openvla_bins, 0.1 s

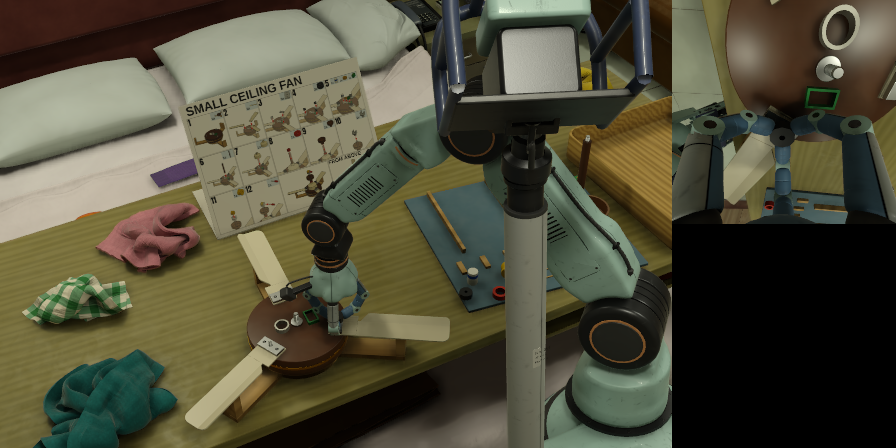R 1 179 1653, 6 76 65, 5 -66 75, 20, tips 0 -20 131, 16 8 132, -16 7 131. Base. Camera 1290, -6 -76 -65

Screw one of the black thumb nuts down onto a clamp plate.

128 128 128 130 160 156 9 128 128 128 128 128 128 128 128 128 128 128 128
